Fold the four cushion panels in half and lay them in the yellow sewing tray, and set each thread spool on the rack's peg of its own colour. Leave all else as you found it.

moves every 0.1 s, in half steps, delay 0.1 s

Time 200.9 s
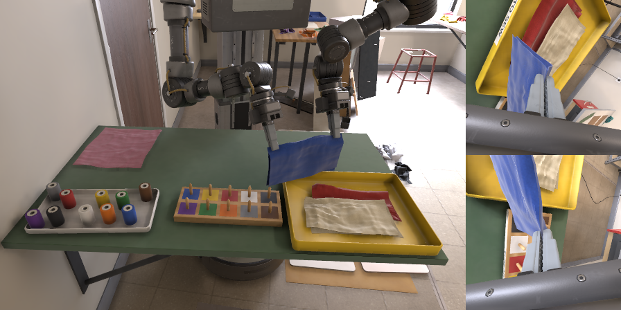C534 R534620436525584452529446421002e460604501 L582620453512584447529446421002e625526478

hold
hold
hold
hold
hold
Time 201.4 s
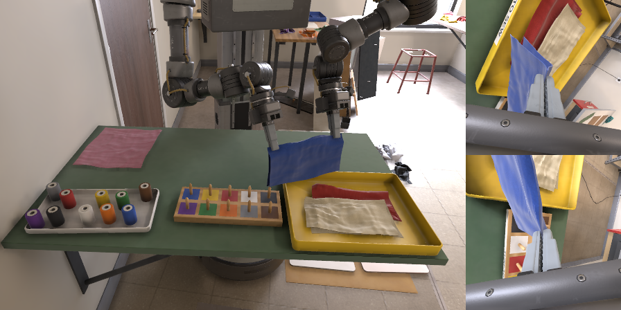C534 R534620436525584452529446421002e460604501 L582620453512584447529446421002e625526478

hold
hold
hold
hold
hold
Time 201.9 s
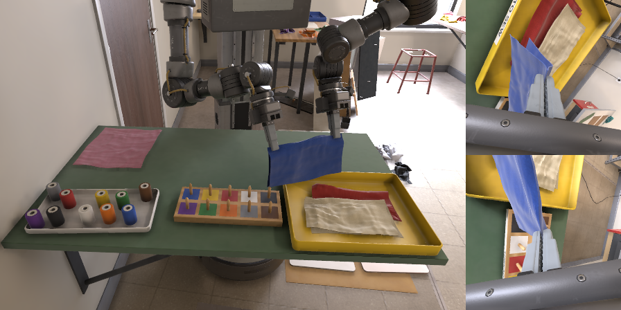C534 R534620436525584452529446421002e460604501 L582620453512584447529446421002e625526478

hold
hold
hold
hold
hold
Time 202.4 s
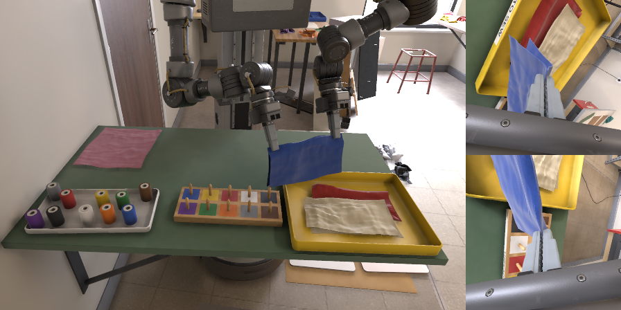C534 R534620436525584452529446421002e460604501 L582620453512584447529446421002e625526478

hold
hold
hold
hold
hold
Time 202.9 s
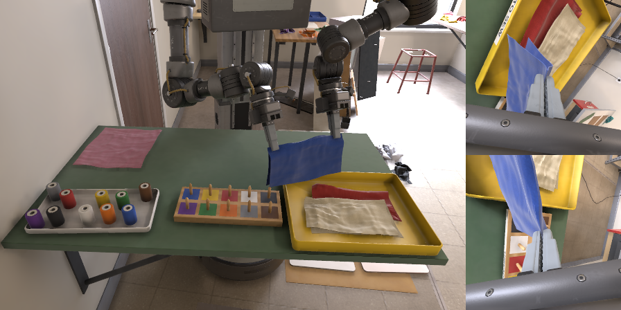C534 R534620436525584452529446421002e460604501 L582620453512584447529446421002e625526478

hold
hold
hold
hold
hold
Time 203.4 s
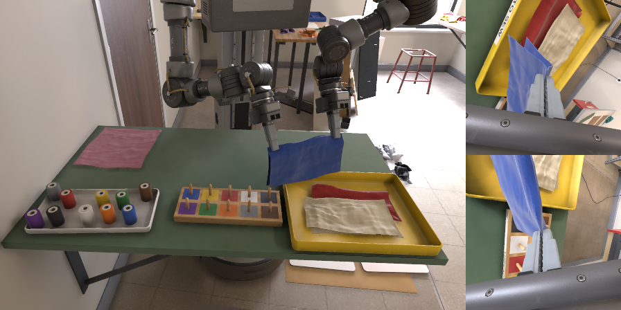C534 R534620436525584452529446421002e460604501 L582620453512584447529446421002e625526478

R506500499 L506500497
R514500498500502500500 L517498492500502500500
R525498497500504500500 L528498487500504500500
R531498494500506500500 L534498482500506500500
R539498491500508500500 L543500477500508502500
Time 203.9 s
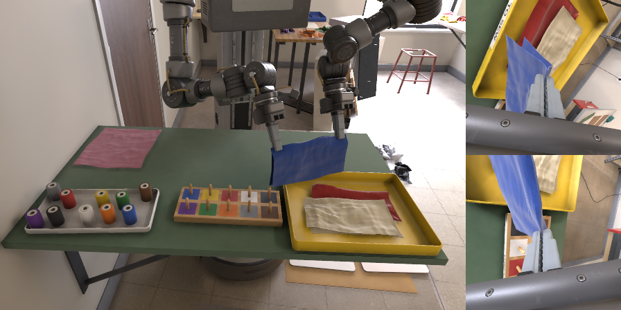C534 R537619435525584451527446420002e460603498 L586619451511584447527446421002e629526480

R546498487500508498500 L550500470500510502500
R548498484500508498500 L552498466500512502500
R551498482500510498500 L553498462500512500500e556484539
R547500479500510498500 L551498460498512500500e548486536
R543500477500510498500 L547498457500512500500e537490531
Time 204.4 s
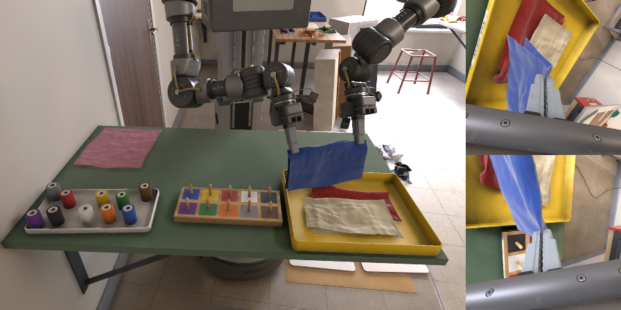C534 R549619431521584450520446418002e467598487 L599619443506584446520446418002e645524490

R539500476500510498500 L544498455500512500500e529494526
R537498474500510498500 L540498454500512502500e522490519
R533498474500510500500 L536500456498512502500
R529500473500510500500 L532500455498510500500
R526500471498510500500 L528502451500510500500
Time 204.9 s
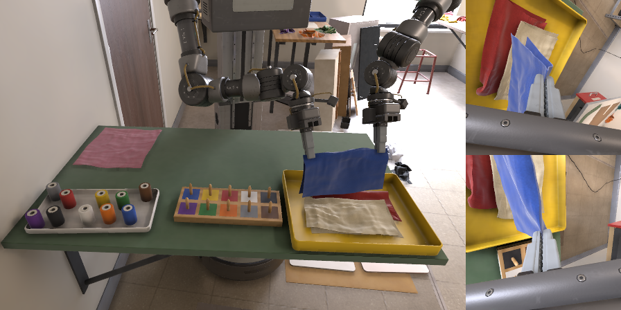C534 R558619425517584448512446417002e477593480 L609619432500584445512446417002e652521496

R522502468498508498500 L524502449500508500500
R520506464500508498500 L523506446500508500500
R521508460500508500500 L521508444498508500500
R521510458498508500500 L521510442498508500500e487526492
R517510456498508500500 L519512440498508500500
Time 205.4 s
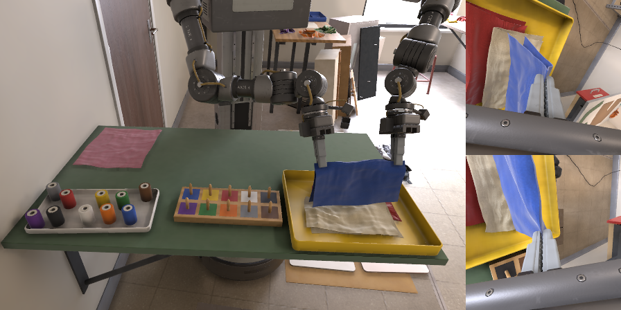C534 R564621416514583447506445416002e485588476 L615621418496584445506445416002e651523495

R516514454498510500500 L517514440498508500500
R514514451498510500500 L514514437498510500500
R510514449498508500500 L511514439498508498500
R508514453500506498500 L507514440498508498500
R505512458500506498500 L504512450500506500500
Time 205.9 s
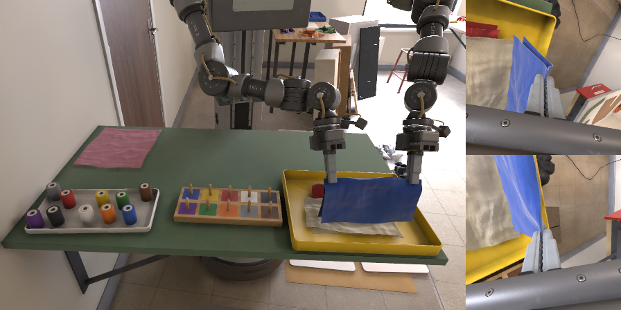C534 R567624405510583445500445417002e494582472 L619624404492583445500445417002e643529490

R502510466500506500500 L503510458500504500500
R501506474498504500500 L502506468498504500500
R500506482 L501506478
R499502490500502500500 L499502488
R500500496500502500500
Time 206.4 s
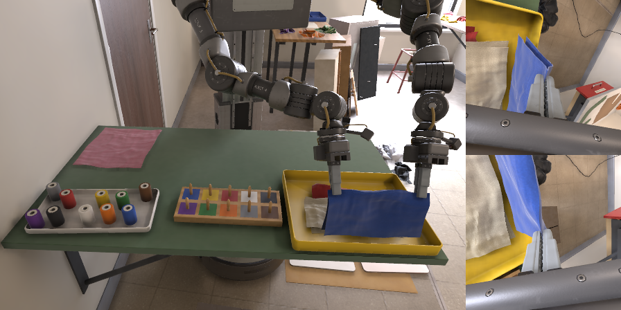C534 R568627396508583444497444417002e499577470 L620627394490583445497444417002e634535485

hold
R500500502
hold
L500500500
hold
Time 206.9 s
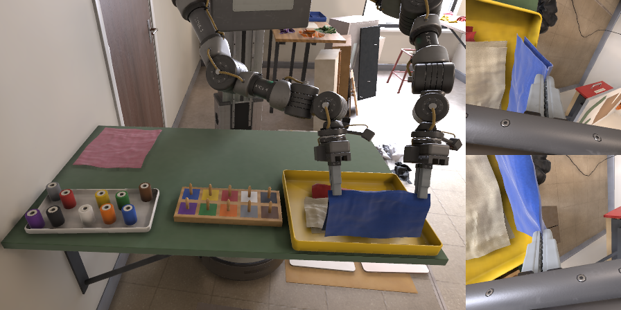C534 R568627396508583444496444417002e499577470 L620627394490583445497444417002e633535485

hold
hold
hold
hold
hold
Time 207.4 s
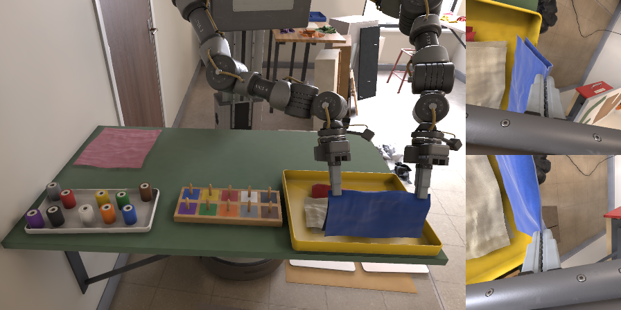C534 R568627396508583444496444417002e499577470 L620627394490583445497444417002e633535485

R500504500 L500504500
R500508500 L500510502500502498500
R500514502 L500514502
R500516504 L500518504
R499520508498502498500 L499522506
